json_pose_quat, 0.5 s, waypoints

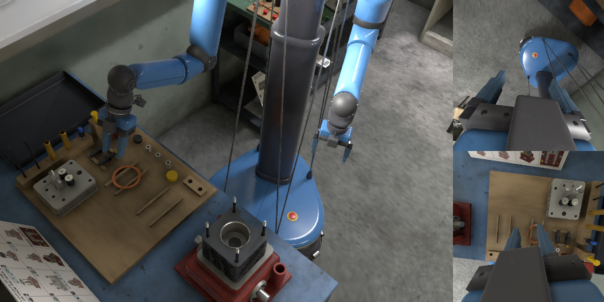R 515 -363 1002, 37 -8 -92, -9 -99 5, 37. L 160 216 844, 0 0 -100, 0 -100 0, 94. Base. Camera 1190 214 2040, -59 -21 -78, -35 94 2
{"right": {"position": [0.515, -0.363, 1.002], "rotation": [0.034, 0.980, -0.040, 0.192], "gripper": 0.037}, "left": {"position": [0.160, 0.216, 0.844], "rotation": [0.001, 1.000, -0.001, 0.001], "gripper": 0.094}, "base": [0.000, 0.000, 0.000]}

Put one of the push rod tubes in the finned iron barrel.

{"right": {"position": [0.460, -0.547, 0.969], "rotation": [0.053, 0.951, -0.144, 0.267]}, "left": {"position": [0.160, 0.217, 0.844]}}
